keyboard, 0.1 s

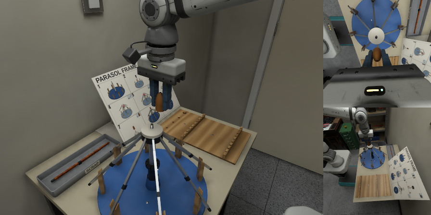R -1 254 458, 0 100 1, -80 -1 60, 25. Base. Camera 537, 0 50 86, 100 -1 0

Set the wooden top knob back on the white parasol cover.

> a4 f6 s7 q1 l1 x13
